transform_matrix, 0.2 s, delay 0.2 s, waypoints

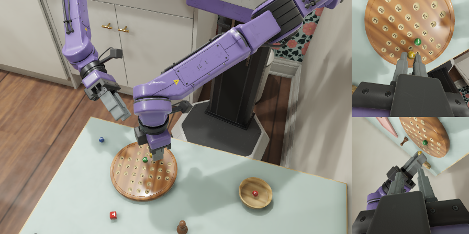R 612 -101 124, 38 85 -36, -63 -4 -77, 30. L 635 14 58, 0 -1 -100, -63 -77 1, 15. Camera 1007 275 778, -55 -30 -78, -48 88 0
right matrix: 0.675 -0.631 0.383 0.612 -0.521 -0.041 0.852 -0.101 -0.522 -0.775 -0.356 0.124; gripper: 0.030
left matrix: 0.775 -0.632 -0.004 0.635 -0.632 -0.774 -0.011 0.014 0.004 0.010 -1.000 0.058; gripper: 0.015

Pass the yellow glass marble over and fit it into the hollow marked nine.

right matrix: 0.677 -0.628 0.384 0.612 -0.523 -0.043 0.851 -0.101 -0.518 -0.777 -0.358 0.124
left matrix: 0.775 -0.632 -0.003 0.635 -0.632 -0.775 -0.003 0.014 0.000 0.004 -1.000 0.057; gripper: 0.012
